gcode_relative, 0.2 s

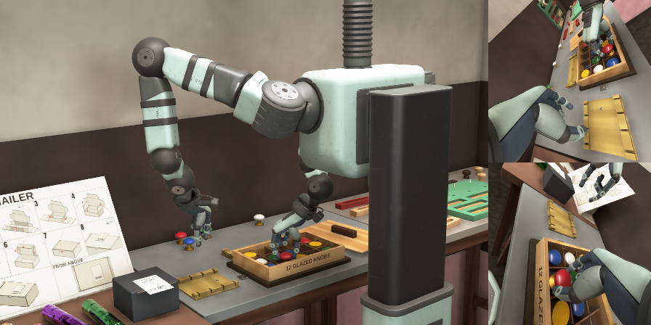R 265 46 837, -3 -3 -100, 70 71 -4, 19, tips 14 17 105, 12 60 106, 5 37 57, -8 35 50. L 323 262 911, 0 1 -100, -61 79 1, 23, tips 12 -15 104, 12 -64 105, 5 -36 62, -8 -34 55. Base. Camera -992 1035 1451, 80 -55 -22, -57 -82 -3

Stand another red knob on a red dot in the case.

T1 G91 G1 X-0.3 Y-0.2 Z-11.1 A-0.6 B1.1 C0.0 S3.9
T2 G91 G1 X0.0 Y0.0 Z0.0 A0.0 B0.0 C0.0 S22.7
